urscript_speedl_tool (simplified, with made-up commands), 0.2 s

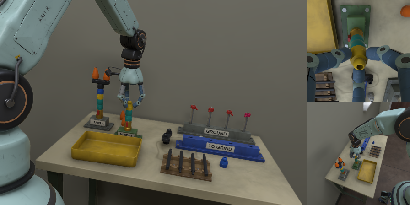R -65 311 915, 1 100 6, 61 -5 79, 24, tips 0 -20 145, 17 10 146, -18 11 146. Base. Camera 469, 3 31 95, 99 -10 0

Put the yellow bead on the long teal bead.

speedl(in_tool([-0.003, 0.005, -0.064, 0.00, 0.00, 0.00]), a=5)
rq_move(186)
set_thumb([0.000, -0.030, 0.001])
set_index([0.029, 0.016, 0.001])
set_middle([-0.029, 0.016, 0.001])
set_base([0.000, 0.000, 0.00])
